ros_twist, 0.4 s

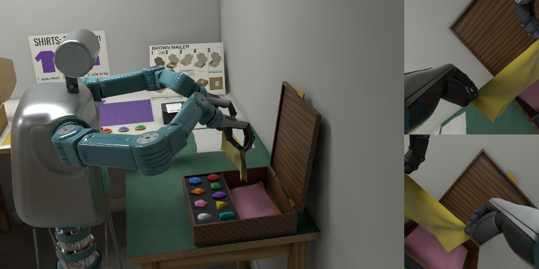R 594 -207 228, 24 0 -97, 97 1 24, 0, tips 16 42 122, 21 56 125, 4 55 124. L 594 -13 229, 24 0 -97, -97 0 -24, 0, tips 16 -44 122, 20 -57 124, 4 -55 123. Base. Camera 215 -1542 899, 17 90 -41, 98 -20 -5

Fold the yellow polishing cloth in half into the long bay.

right_twist: {linear: {x: 0.000, y: 0.000, z: 0.000}, angular: {x: 0.00, y: 0.00, z: 0.00}}
right_gripper: {position: 0.000}
right_thumb: {thumb_x: 0.000, thumb_y: 0.000, thumb_z: 0.000}
right_index: {index_x: 0.000, index_y: 0.000, index_z: 0.000}
right_middle: {middle_x: 0.000, middle_y: 0.000, middle_z: 0.000}
left_twist: {linear: {x: 0.000, y: 0.000, z: 0.000}, angular: {x: 0.00, y: 0.00, z: 0.00}}
left_gripper: {position: 0.000}
left_thumb: {thumb_x: 0.000, thumb_y: 0.000, thumb_z: 0.000}
left_index: {index_x: 0.000, index_y: 0.000, index_z: 0.000}
left_middle: {middle_x: 0.000, middle_y: 0.000, middle_z: 0.000}
cmd_vel: {linear: {x: 0.022, y: -0.191}, angular: {z: -0.117}}
